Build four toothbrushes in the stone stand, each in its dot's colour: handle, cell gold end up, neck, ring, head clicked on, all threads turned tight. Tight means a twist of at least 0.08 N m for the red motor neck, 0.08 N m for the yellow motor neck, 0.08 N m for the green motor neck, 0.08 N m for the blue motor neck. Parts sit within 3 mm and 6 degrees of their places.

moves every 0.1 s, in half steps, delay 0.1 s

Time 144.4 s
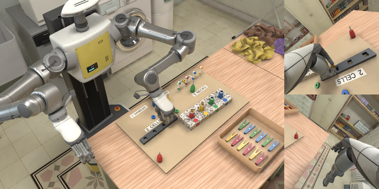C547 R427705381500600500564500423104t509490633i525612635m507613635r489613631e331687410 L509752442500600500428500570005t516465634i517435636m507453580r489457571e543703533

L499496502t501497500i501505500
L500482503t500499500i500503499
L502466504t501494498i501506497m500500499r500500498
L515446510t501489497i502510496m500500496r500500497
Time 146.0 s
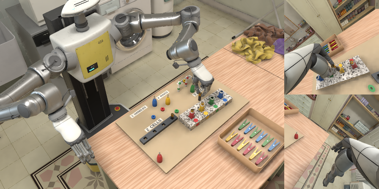C547 R427705381501600500564500423104t509490633i525612635m507613635r489613631e331687410 L557726463501600499429502571002t516464634i517438635m507452569r489454560e553687569

L579510539
L555516527498502499500
L531520515
L511516506
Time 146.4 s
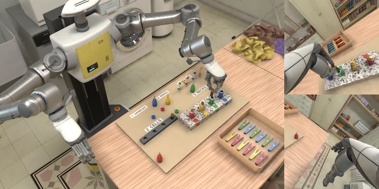C547 R427705381500600500564500423104t509490633i525612635m507613635r489613631e331687410 L571729469501600498430502571002t516464634i517438635m507451568r489454560e553689578

L502510504
hold
hold
hold
hold
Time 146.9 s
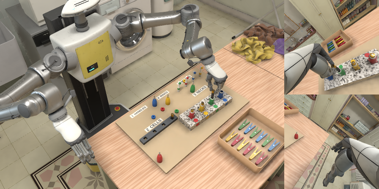C547 R427705381500600500564500423104t509490633i525612635m507613635r489613631e331687410 L572731470501600498430503571002t516464634i517438635m507451568r489454560e553690579

L502500501502500501500
L502502501
L500504503
L499506502
L499508502
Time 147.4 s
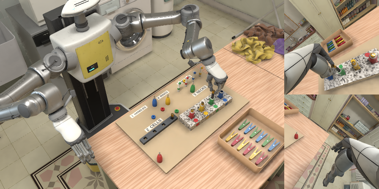C547 R427705381500600500564500423104t509490633i525612635m507613635r489613631e331687410 L572732470501600499430502571002t516464634i517438635m507451568r489454560e553690579

L499510502
L499510504
L499510504
L500510503
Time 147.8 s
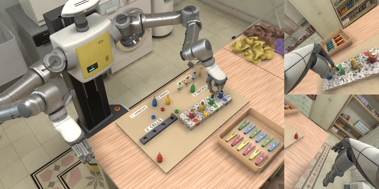C547 R427705381500600500564500423104t509490633i525612635m507613635r489613631e331687410 L572734470501600499430501571002t516464634i517438635m507451568r489454560e554692579

L499510502
L499508502
L499508502
L499508502
